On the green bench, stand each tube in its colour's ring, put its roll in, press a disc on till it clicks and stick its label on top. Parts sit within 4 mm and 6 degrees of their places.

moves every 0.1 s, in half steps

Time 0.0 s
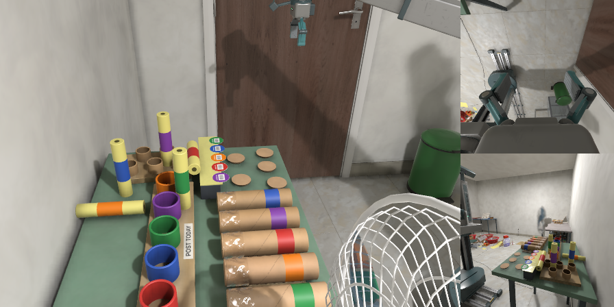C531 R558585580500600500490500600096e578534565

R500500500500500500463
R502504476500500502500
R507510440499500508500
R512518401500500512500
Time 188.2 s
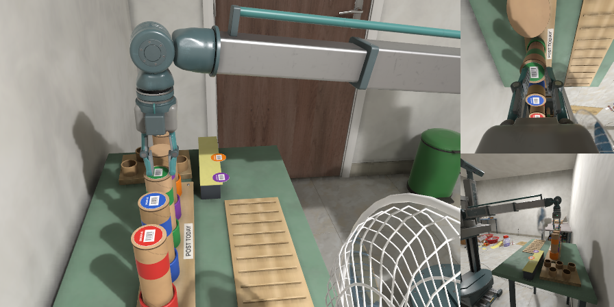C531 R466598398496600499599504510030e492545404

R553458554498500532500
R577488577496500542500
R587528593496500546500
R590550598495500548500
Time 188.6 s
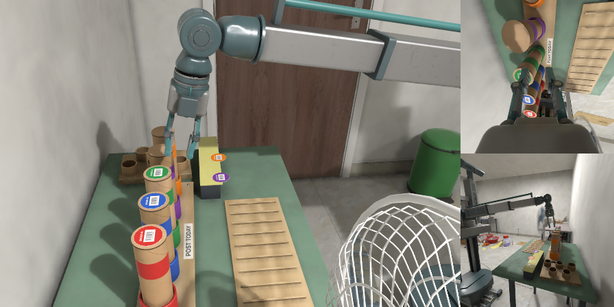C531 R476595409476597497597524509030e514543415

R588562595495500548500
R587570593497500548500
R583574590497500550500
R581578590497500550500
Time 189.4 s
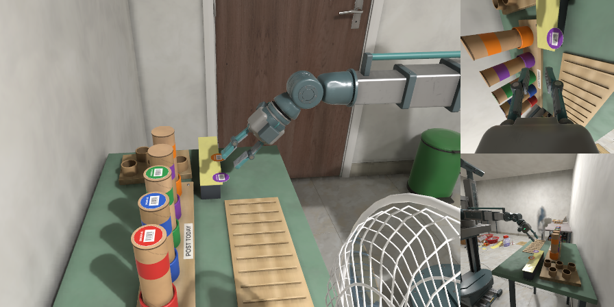C531 R502619439429570492569572507030e568579444

R533582565497500540500
R513570549498502532500
R500546531498502520500
hold
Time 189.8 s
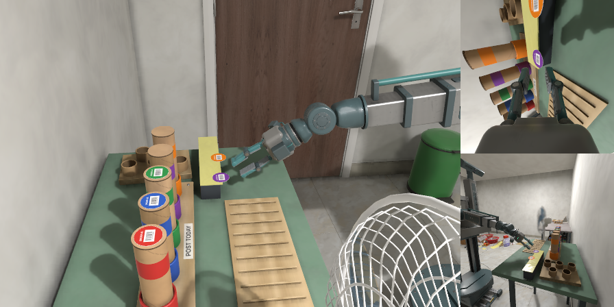C531 R506631448416554491554584505030e578596452

hold
hold
hold
R488508498
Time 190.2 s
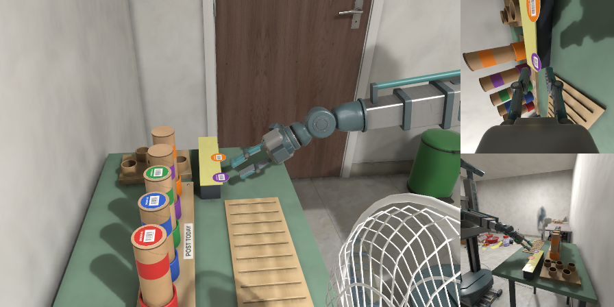C531 R506632449416553492553585505030e578597453

R478514498
R468520498
R465522500
R468518498
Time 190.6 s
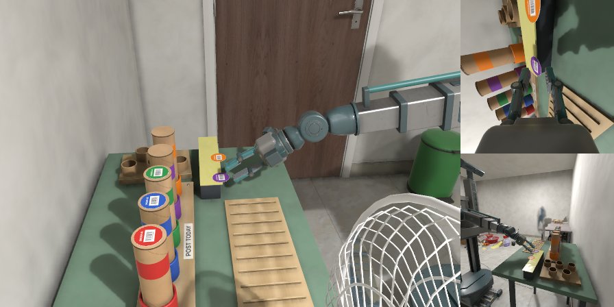C531 R501635448416553492553585505030e574600453

R474516497
hold
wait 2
R500500500500500500470
hold
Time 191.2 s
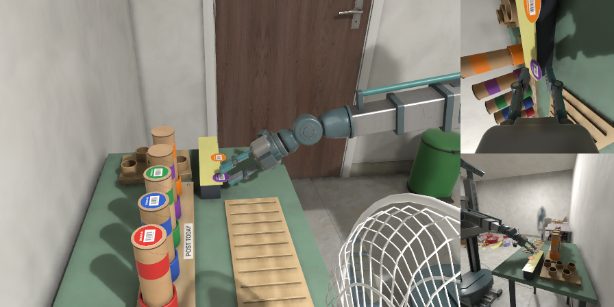C531 R498637448416553492553585505030e571602452

hold
hold
hold
hold
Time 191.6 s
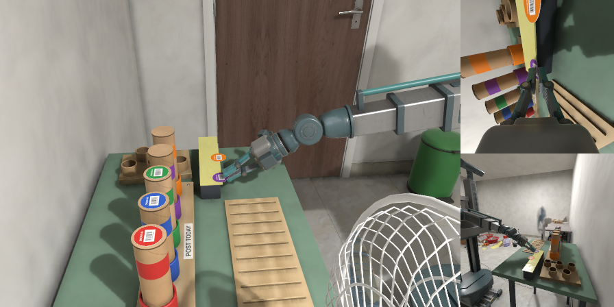C531 R499637448416553492553585505000e571602452

hold
hold
hold
hold
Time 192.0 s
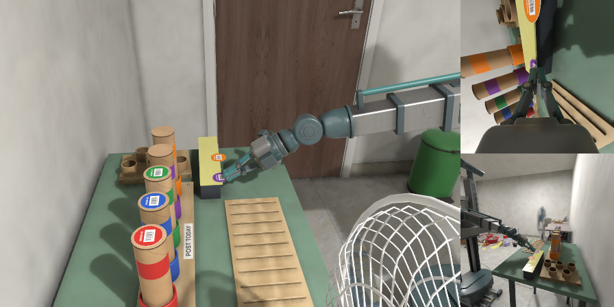C531 R499637448416553492553585505000e571602452

R496500499501500492500
R496498499502500478500
R494496499503500464500
R494496501504500454500
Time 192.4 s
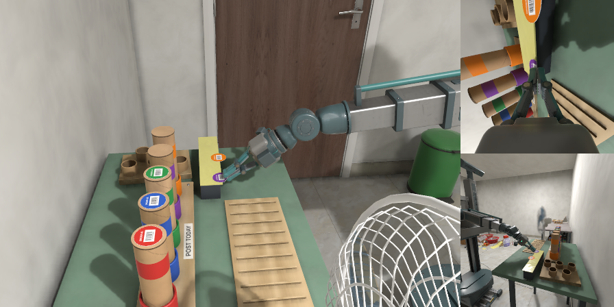C531 R498637448421561492561579506000e568597452

R492496501505500452500
R492496501505500452500
R492498501505500452500
R492498501505500452500
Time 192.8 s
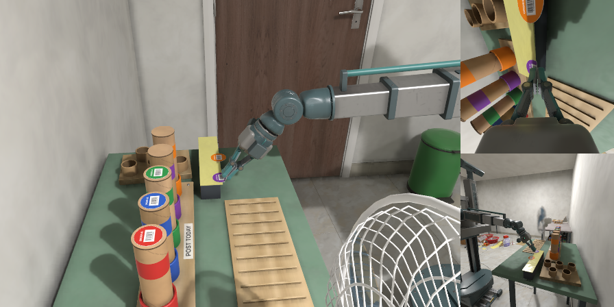C531 R497636448441581494580559508000e556588451

R492498501505500452500
R492500501505500452500
R492500501505500452500
R492500501505500452500
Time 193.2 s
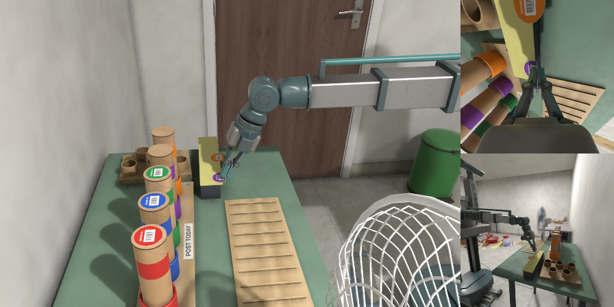C531 R496635448465594497593535509000e541581450

R492500499503500450500
R492502499503500450500
R494496499504500458500
R496488499
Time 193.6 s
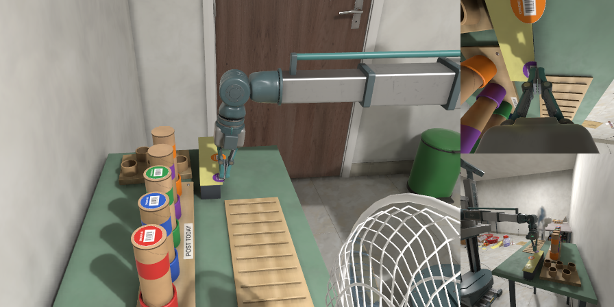C531 R495635448492600499599508510000e525578449

R498484500
hold
hold
hold
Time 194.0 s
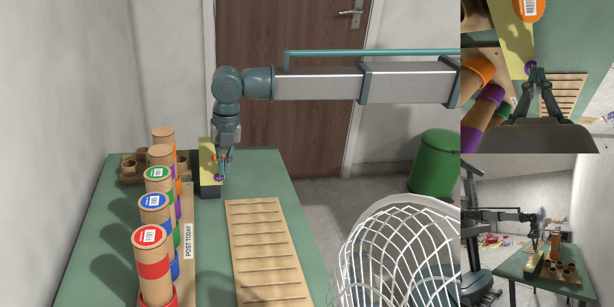C531 R495633448496600500599504510000e522576448

hold
hold
R493466495499500504500
R486432489499500508500
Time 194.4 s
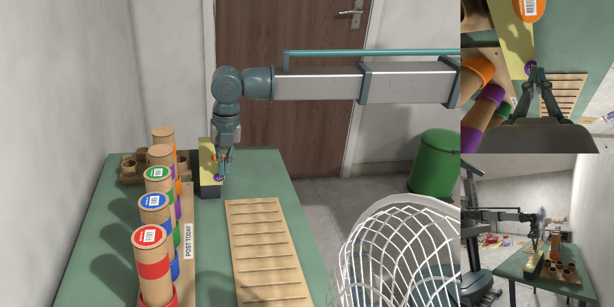C531 R495632448496600500599504510000e522575448

R473398479500500512500
R465386471499500514500
R454382463499500516500
R449384458499500518500
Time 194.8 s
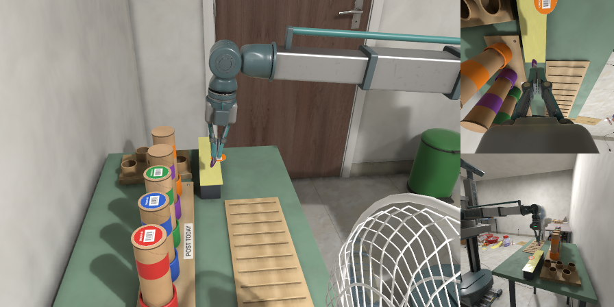C531 R490615444489599499599511510000e521560445

R444388451499500518500
R438394448499500518500
R431400443497500518500
R424410437497500518500
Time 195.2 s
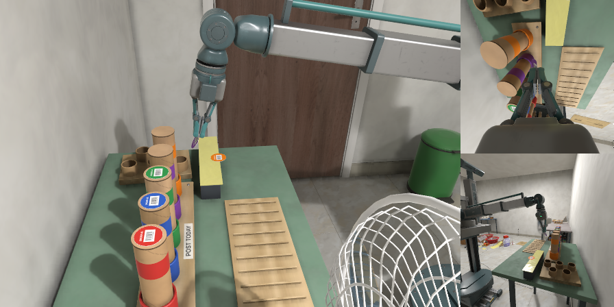C531 R480597435479598498597521509000e517545438

R417430430497500518500
R414452427499500518500
R422488435499500516500
R438518448
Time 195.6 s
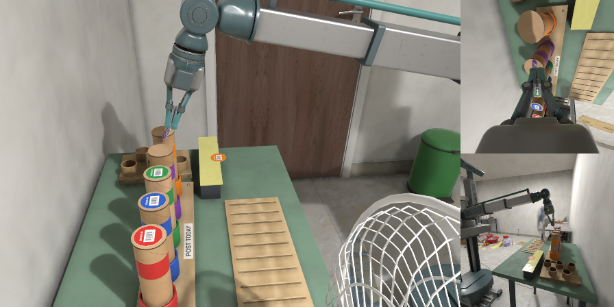C531 R467587424470595497595530509000e508538428

R469536468501500494500
R494540487503500474500
R505532495503500460500
R504526499504500456500
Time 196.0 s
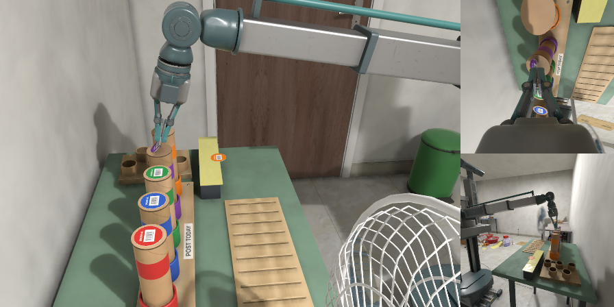C531 R463593420478598498597522509000e500542424

R500516500502500466500
hold
hold
hold
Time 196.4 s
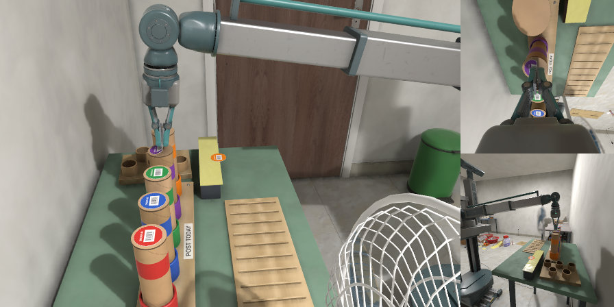C531 R463595420493600499599507510000e492542423

hold
hold
R500506500500500498500
R502512500501500496500
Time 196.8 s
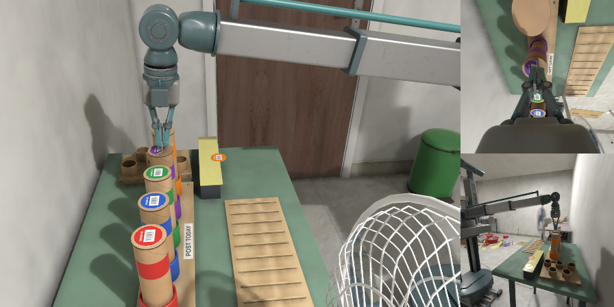C531 R463595420493600499599507510000e492542423

R502518500501500494500
R500518500501500494500
R500516500
R498514500
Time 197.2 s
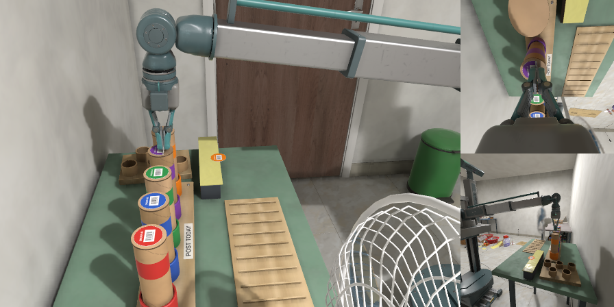C531 R464597420496600500599504510000e490544423

hold
R498514500
hold
R500512500500500498524
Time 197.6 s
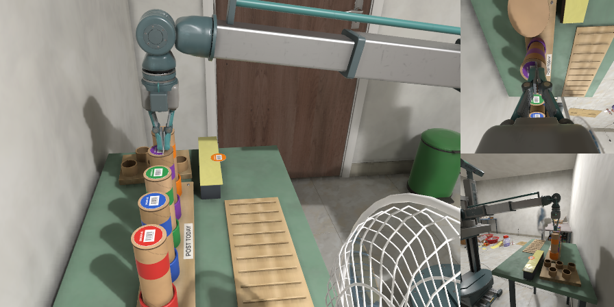C531 R464597420496600500599504510000e490544423

hold
hold
hold
hold
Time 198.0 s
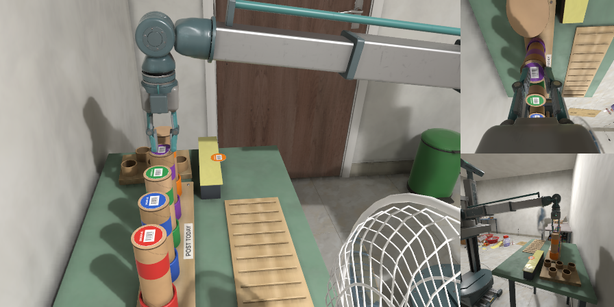C531 R464598420497600500599503510030e490545423

hold
hold
hold
R508476510499500508500
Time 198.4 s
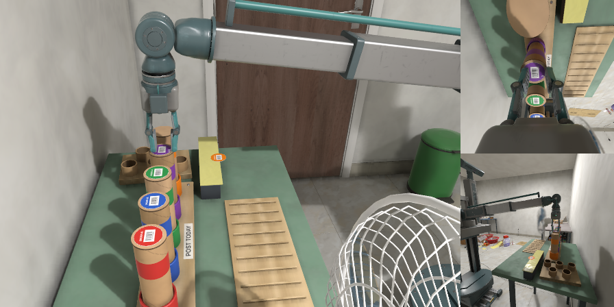C531 R464598420497600500599503510030e490545423

R520452524497500518500
R544454549497500528500
R564480571497500536500
R578518585497500540500
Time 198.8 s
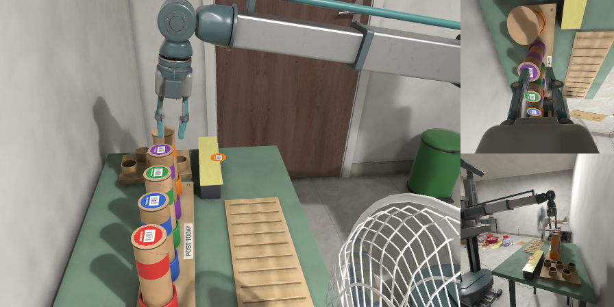C531 R469593426485599498598516509030e502541429

R581538590496500544500
R581550590496500544500
R577558589496500544500
R574564587496500542500
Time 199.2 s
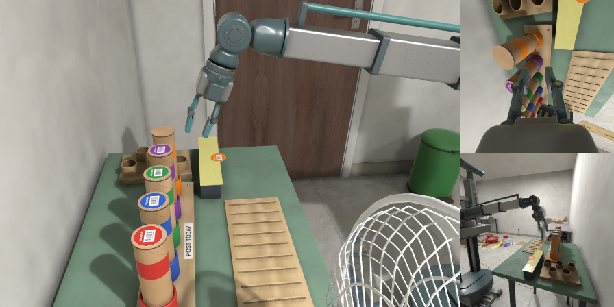C531 R482600441461592496592539509030e529551444

R574566585496500542500
R572570584498500542500
R570572584498500544500
R566576585498502544500
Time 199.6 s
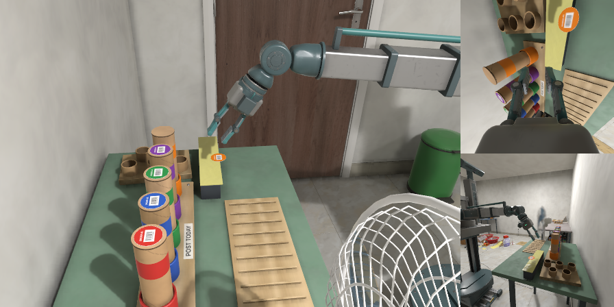C531 R493611455440580494580560508030e552567457

R562578583496502544500
R555580579496502542500
R545580573497500538500
R526572560498500534500
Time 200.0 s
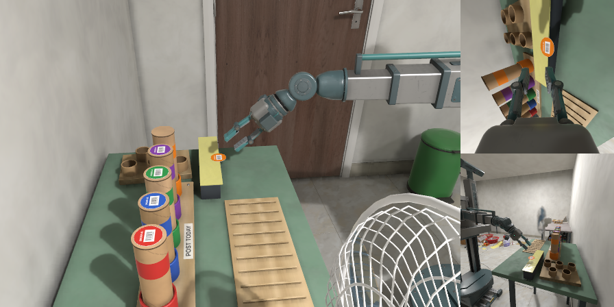C531 R502624468423563492563577506030e571586468

R508562544499500526500
R497540526499502518500
hold
hold
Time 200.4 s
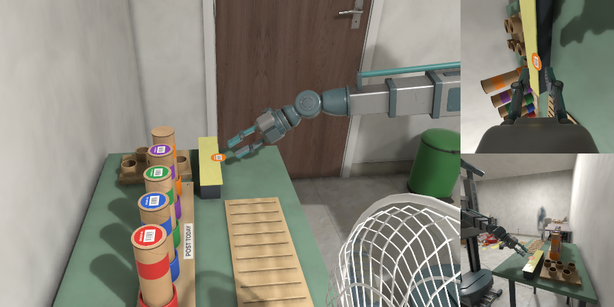C531 R503632474416553492553585505030e576597473

R500502500500500500500
hold
hold
hold
R480512498
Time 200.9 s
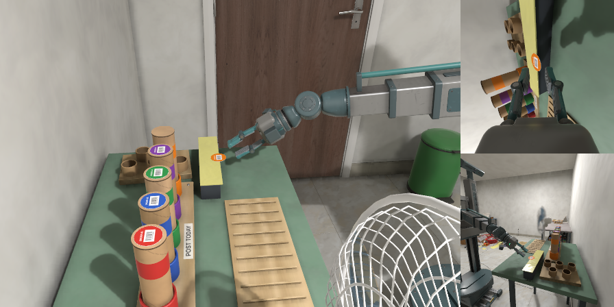C531 R503632474415553492553585505030e576598473

R462522497
R454528496
R460526497
R476516498
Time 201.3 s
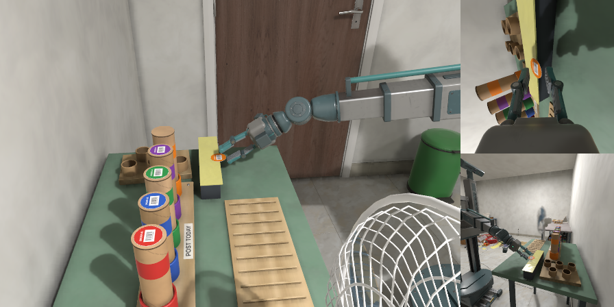C531 R497636473416553492553585505030e569601473

hold
hold
R500500500500500500470
hold
hold
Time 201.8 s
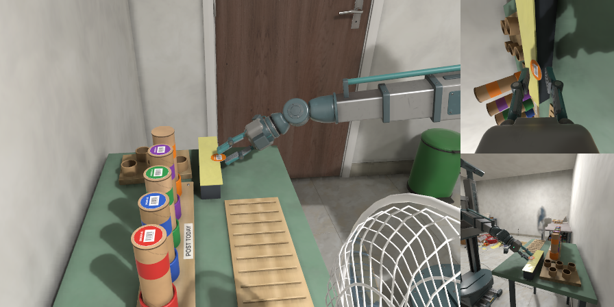C531 R496637473416553492553585505027e568602473

hold
hold
hold
hold
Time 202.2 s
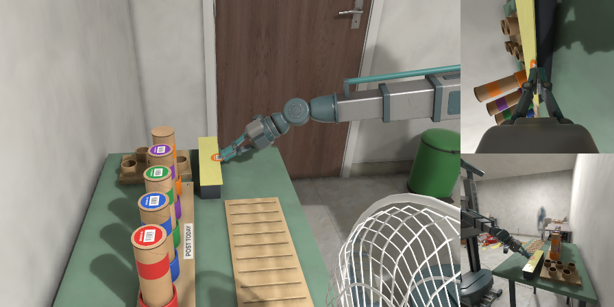C531 R496637473416553492553585505000e568602473

hold
R496500499500500498500
R494498499501498484500
R494498499501498470500
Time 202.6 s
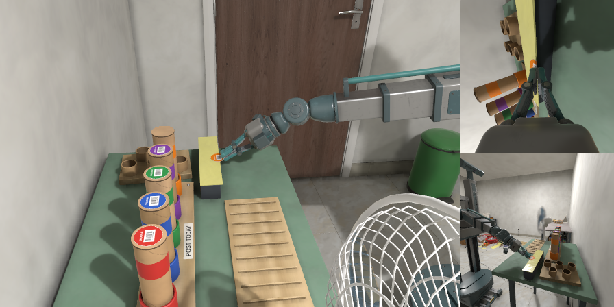C531 R496637473417555492555584505000e568601473

R492496499504498458500
R492496499504500454500
R492496499505500452500
R492498499503500452500
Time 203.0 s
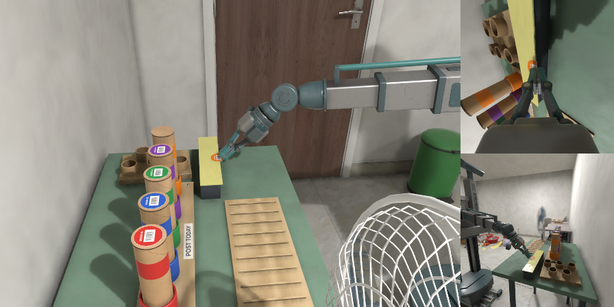C531 R495636473433574494574567507000e558591472

R490498498503500452500
R490498498503500452500
R490500498503500452500
R490500498503500452500
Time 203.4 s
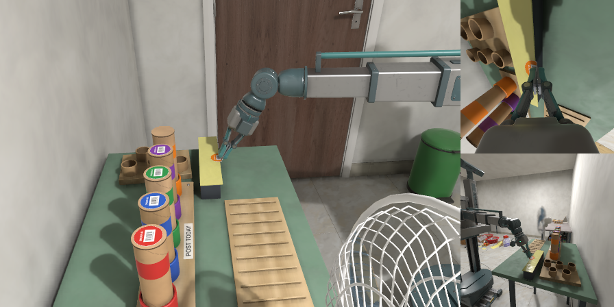C531 R494635473456590496589544508000e544583472

R492500499505500452500
R492500499505500452500
R492502499505500450500
R492500499504500454500
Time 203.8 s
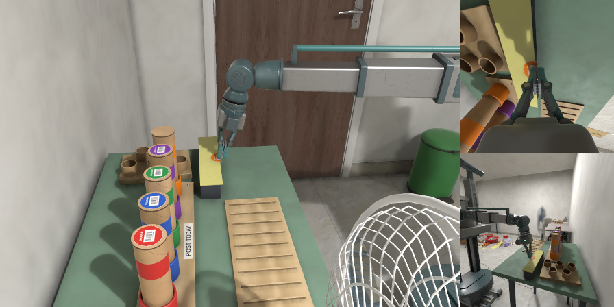C531 R493635473482598498598518509000e528578471

R494494499502500466500
R496486499
R498484500
hold
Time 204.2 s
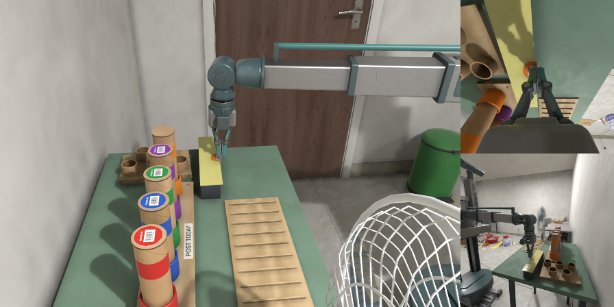C531 R492634473496600500599504509000e519576470

hold
hold
hold
hold
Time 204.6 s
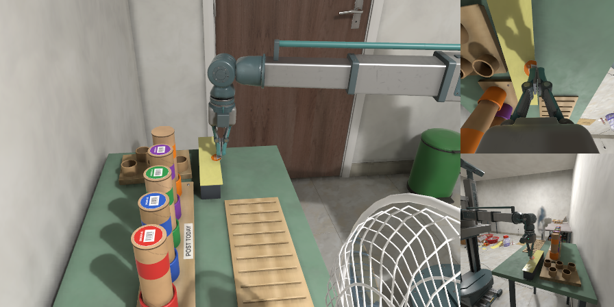C531 R492633473496600499599504509000e519576470

hold
hold
R500502502
hold
